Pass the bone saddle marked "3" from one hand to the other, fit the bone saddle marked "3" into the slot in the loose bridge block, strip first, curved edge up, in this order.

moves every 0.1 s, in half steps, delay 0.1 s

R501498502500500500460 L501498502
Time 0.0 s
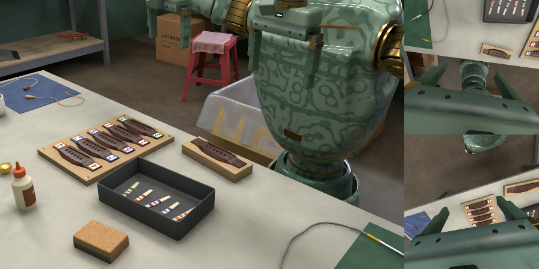C528 R483571505500600501570500428110e460539570 L538564429499600500430499571110e606522405

R498500488500512500460
R497504468500532500460
R492510446500552500460
R490518430500568500460
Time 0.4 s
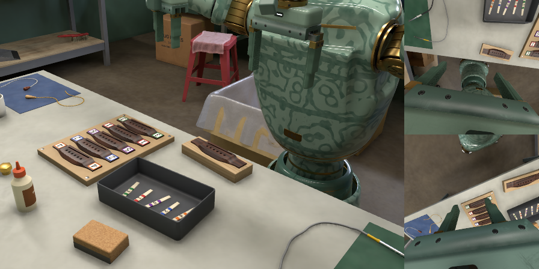C528 R482571499501600501554500416031e459539564 L538564429499600500430499571110e606522405

R488524425498578501484
R488526422498582501500
R487528423498582501500
R488532422498582501500 L502500499
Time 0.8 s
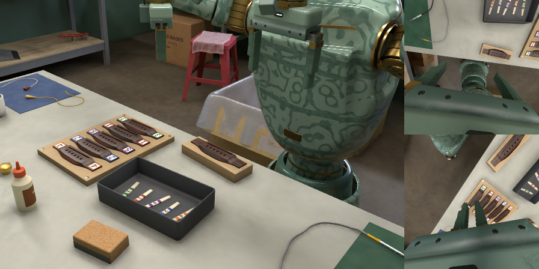C528 R479577483501600501500501400015e458543549 L538564429499600500430499571110e606522405

R488534425498582501500
R488534425499582503500e506534431
R488534425499582503500
R489536424498582501500
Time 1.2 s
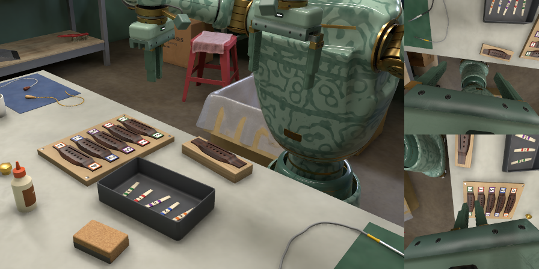C528 R477584468501600501444501417015e460549535 L538564429499600500430499571110e606522405

R488538427496582502500
R488540427496580502500
R488540425498580501500
R487540423498582501500
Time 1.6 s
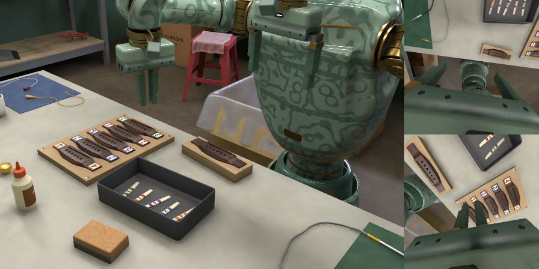C528 R474592452501600501408501461015e464555521 L538564429499600500430499571110e606522405

R487542423499582503500
R488544425497580504500
R488544427497576504500
R489544431497570504500e552512436
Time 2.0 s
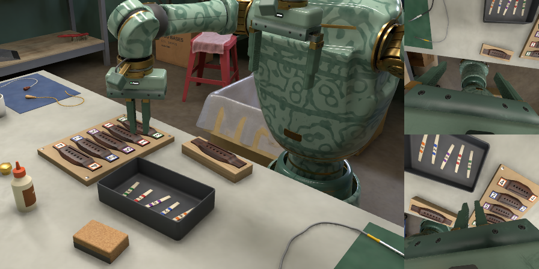C528 R472601436501600501402501518015e473561507 L538564429499600500430499571110e606522405

R489538440498556501500
R492528455496534502500
R494520472496516502500
R498508488
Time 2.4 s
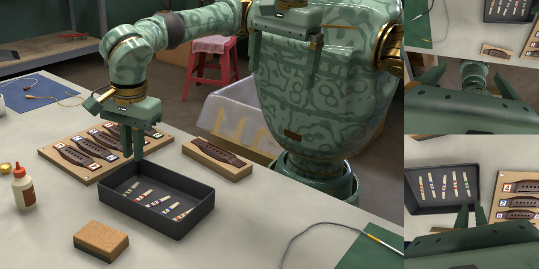C528 R470608426501600500411501545015e483562497 L538564429499600500430499571110e606522405

hold
hold
hold
hold
hold
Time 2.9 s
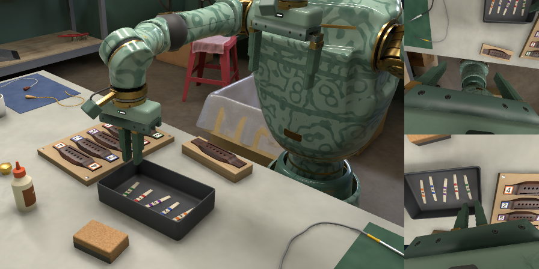C528 R470608426500600500411500545015e483562497 L538564429499600500430499571110e606522405

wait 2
R506524499501500502500
R510550497
R508564498
R504560498
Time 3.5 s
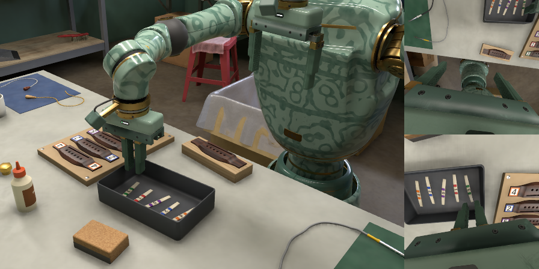C528 R471617425500600500410500545015e484567497 L538564429499600500430499571110e606522405

R501538502
hold
hold
hold
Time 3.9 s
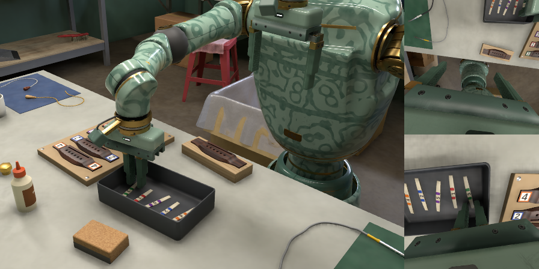C528 R471622425500600500411500545015e484570497 L538564429499600500430499571110e606522405

R500500500
R499502498
R500504500
R500506500
R500506500
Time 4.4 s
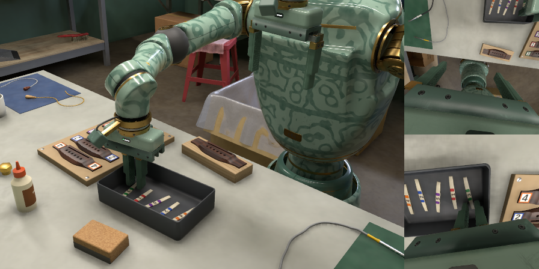C528 R471623425500600500411500545015e484570497 L538564429499600500430499571110e606522405

R501498502
hold
hold
hold
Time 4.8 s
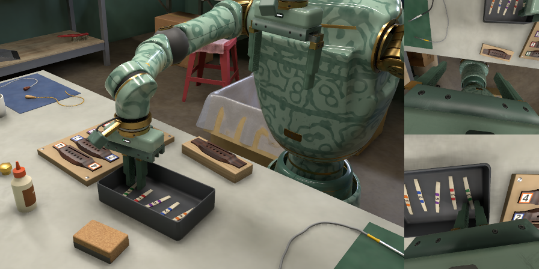C528 R471623425500600500411500545015e484570497 L538564429499600500430499571110e606522405

hold
hold
R500500500500500500485
hold
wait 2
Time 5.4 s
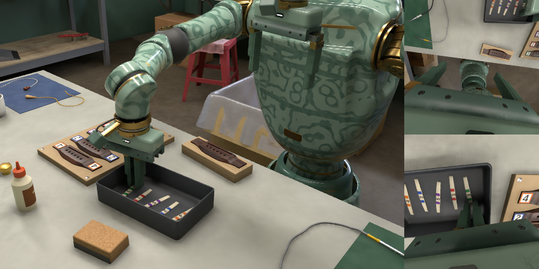C528 R471623425500600500411500545007e484570496 L538564429499600500430499571110e606522405

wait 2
R500472500 L496502522497512504460
R504444503502500499500 L489504544495526507460
R516422514503494494500 L484506560490544512460
R533424528507486487500 L481508562489554513460
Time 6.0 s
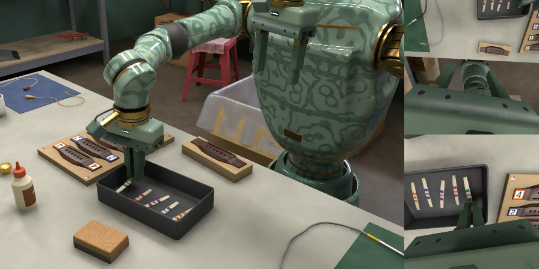C528 R472613426501600501410501543007e483565497 L536565436494600496443499582069e603522405

R539440536510474477500 L480512556487558514460
R543456538514464466500 L482512548484560513480
R546466539514458459500 L485510540481558512500
R547468538512458455500 L485510535481558510500
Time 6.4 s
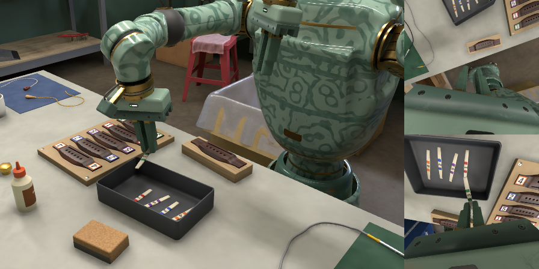C528 R481603433521597511404518522007e482558498 L532567446482598490482507598018e596525405

R548470540510458454500 L483510532479558511500e467526497
R550468544507460453500 L483512527476558510500e464532496
R554466546504460452500 L484512525475556509500
R557464549501462450500 L483512523474556507500
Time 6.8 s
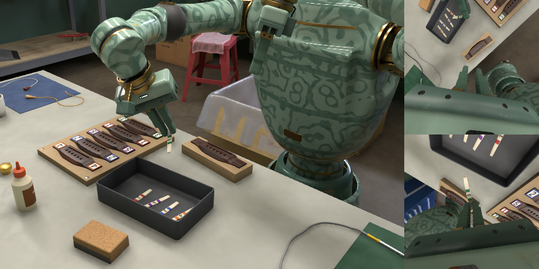C528 R491597442545586525412547496007e482556498 L528570452470594483522524595018e589531405

R564464552497466447500 L483514520472556506500
R569462558495468448500e461510537 L483516516469554505500
R570462560495472453500e461514541 L482518514468552503500
R570464560496478459500e462526540 L481520512466552504500
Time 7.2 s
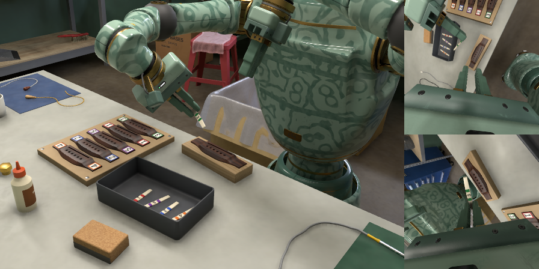C528 R504589453564568536436573476007e475558506 L524573455459588477554544572018e582536406

R556470550498486470500 L480522509468548503500
R540478538498492479500 L480524504470542502500
R522488520499496489500 L481524499479528500500e479538502
L485524497488514499500e484536499
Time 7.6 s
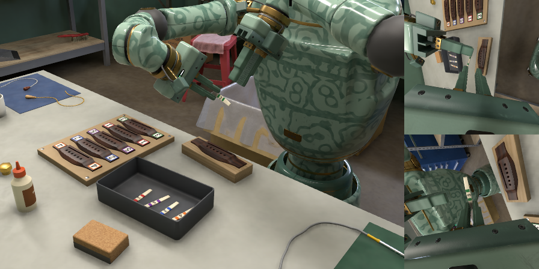C528 R512585461571558540450582471007e470563511 L520578456451583473571556543018e577544406

R503498501 L492514498e489524501
L498506501498502501500e497510499
hold
hold
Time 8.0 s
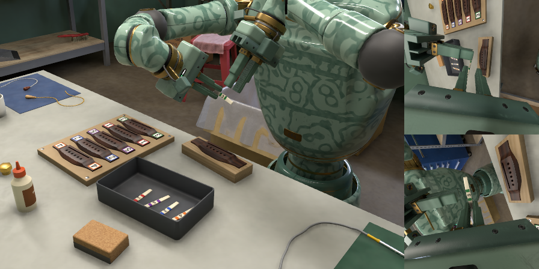C528 R513584461571558540450582471007e470563511 L519580456450582472572557539018e576547406

hold
hold
R501498502 L493506499501498502500
L485514497500498504500
L482518496
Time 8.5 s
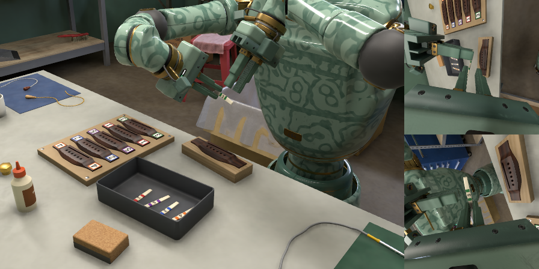C528 R513584461571558540450582471007e470563511 L518581455450582472571558540018e575549406

L484516495500500504500
L492510498
L497504499
hold
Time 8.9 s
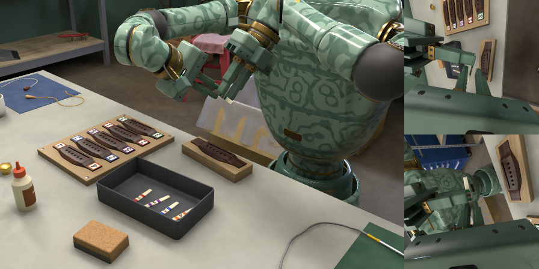C528 R513584461571558540450582471007e470563511 L515584454448580472570559540018e575553406

hold
L501498502500500500482
hold
hold
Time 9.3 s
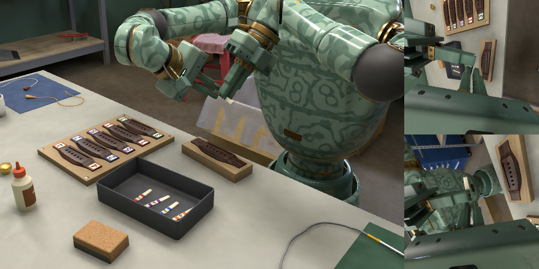C528 R513584461572557540451582471007e470563511 L515584454448580472570559540002e574553406

L503500501
hold
hold
R500498500500500500517
hold
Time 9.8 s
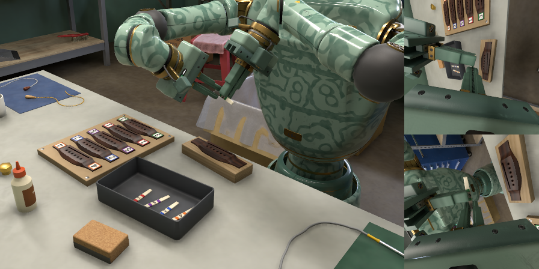C528 R513584461572557540451582471021e470563511 L515584454448580472570559540002e575553406

hold
hold
R493494499
R477486494499500503500
R459482490494500510500 L499506498505498497500
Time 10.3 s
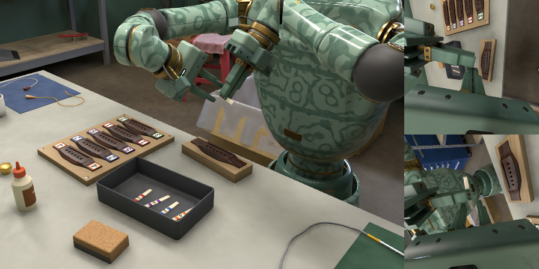C528 R511584461572557540451582471024e470561511 L515584454448581472570559540002e575553406

R443482491488498520500 L494518494515494490500
R432488495485498528500 L493532490525488480500
R428492500483500532500 L495542491532484472500e502538495
R426496505483500532500 L500548496535482468500e500540496
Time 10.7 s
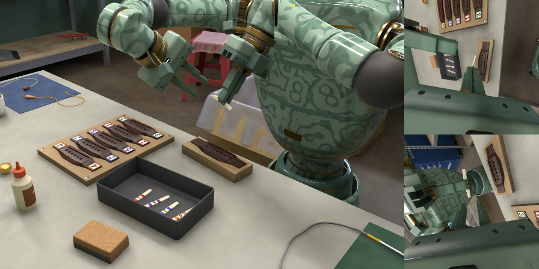C528 R499581459562570535439571464024e470550512 L514589453458589480572546552002e575558405

R422500512483500532500 L501550497536482465500e499538498
R423502513485500528500 L504554498534482466500
R429504515489500522500 L505558502529482469500
R442504515492500515500 L505556502521486475500
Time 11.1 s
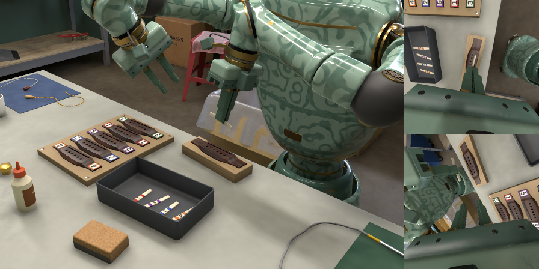C528 R483581461546585525427553457024e468545519 L514600452482598500572513569002e575566405

R456502512495500512500 L503550501512492485500
R473500510 L503536501505496493500
R488500504 L501516502
L501502502500500500500
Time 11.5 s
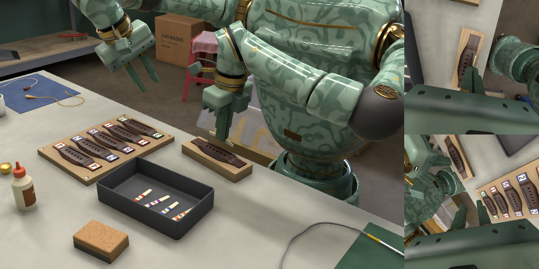C528 R475582463541589522423547456024e467544521 L514610452492599507568500573002e575571405

hold
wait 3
L503496501
hold
hold
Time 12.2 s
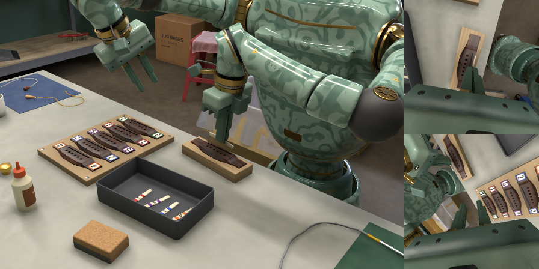C528 R475582463541589523423547456024e467544521 L515610452492599507568500573002e575571405

hold
L498504501
L497510499
L497512499
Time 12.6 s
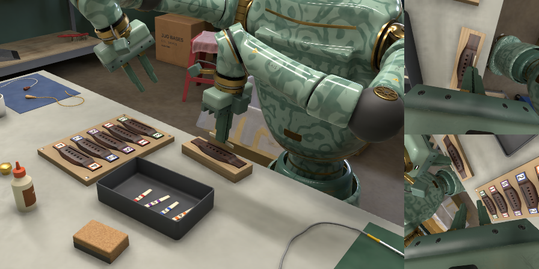C528 R475582463541589523423547456024e467544521 L514611452492599507568500573002e575571405

L499510498
L500510500
L500508500
L500504500
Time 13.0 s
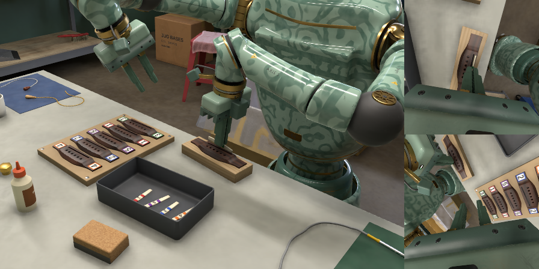C528 R475582463541589523423547456024e467544521 L514613452492599507568500573002e575573405

L499500498
L499500498
L499502498
L499502498
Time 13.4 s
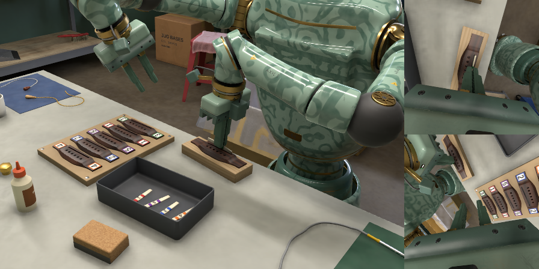C528 R475582463541589523423547456024e467544521 L514613451492599507568500573002e575573405

hold
L499500498
R501498502 L499500498
L502500499
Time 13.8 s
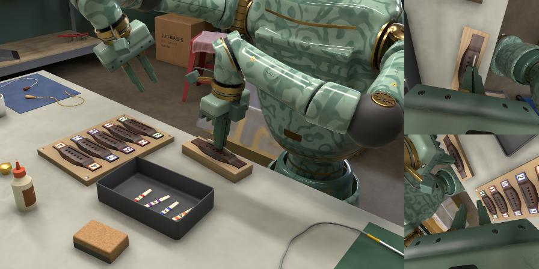C528 R475582463541589523423547456024e467544521 L513613451492599507568500573002e575574405

L504500498499502498500
L506500499498502496500
L504502500495500496500e493498504
L503504501492500493500e487494509
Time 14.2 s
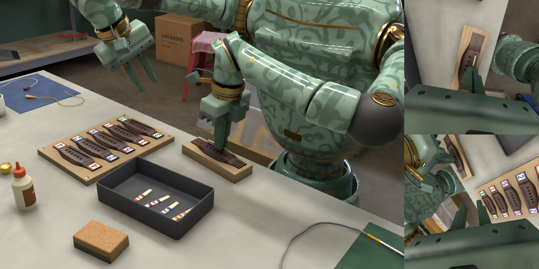C528 R475582463541589523423547456024e467544521 L514614450494600506569500573002e574573405

L502504499490500489500
L500504500491500491500
L501506502494500494500
hold
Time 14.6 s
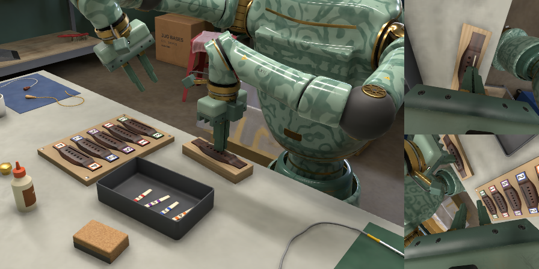C528 R475582463541589523423546456024e467543521 L514615450500600500569500572002e571571408

hold
hold
hold
L501500502500500500512
hold
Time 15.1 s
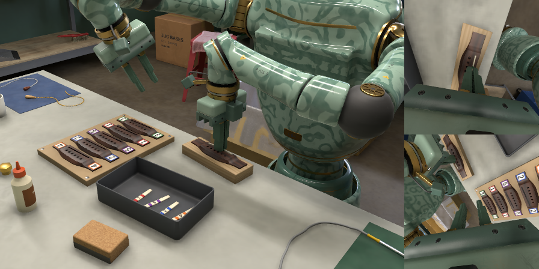C528 R475582463541589523423547456024e467543521 L514615450500600500569500572014e571571408

L501498502
hold
L500496500
L500484500
L500468500500500500536
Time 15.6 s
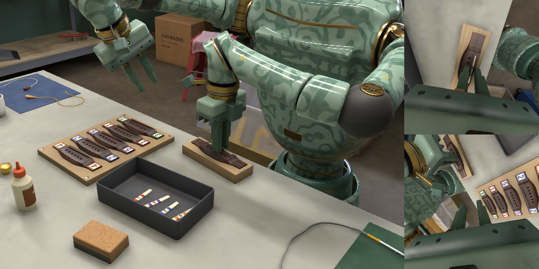C528 R475582463541589523423547456024e467543521 L514614450501600500569499572014e571570408

L501444502
L501426502
L500422500
L500428500e498446505
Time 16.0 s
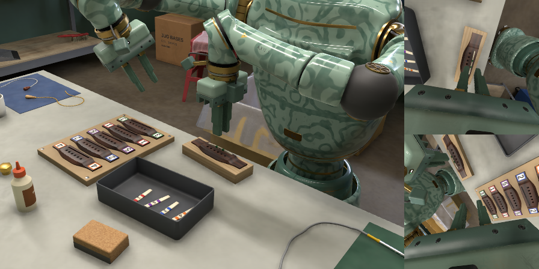C528 R475582463541589523423547456024e467543521 L514601451500600500569500572014e571559408

L500444500e498462505
L500466500
L502484499
hold
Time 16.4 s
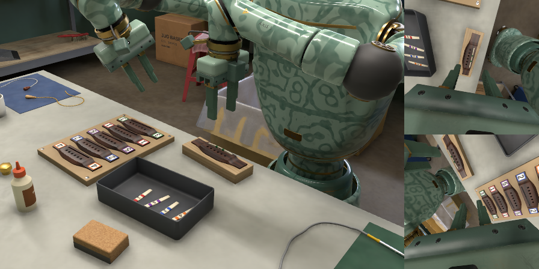C528 R475582463541589523423547456024e467543521 L514592451500600500569499572050e571553409

hold
L501500502
hold
hold
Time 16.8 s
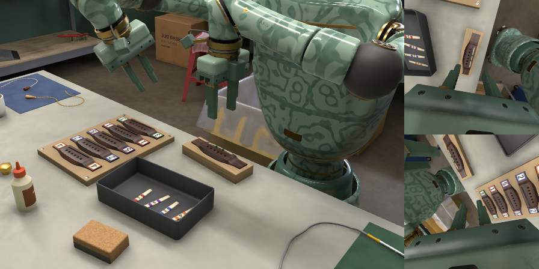C528 R475582463541589523423547456024e467543521 L514592451500600500569499572050e571553409

hold
L501500502
hold
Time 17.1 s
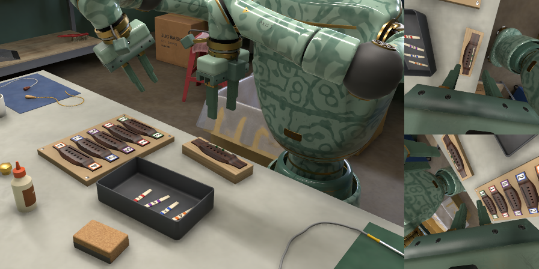C528 R475582463541589523423547456024e467543521 L514593451500600500569499572050e571553409

hold
hold
hold
hold
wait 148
done
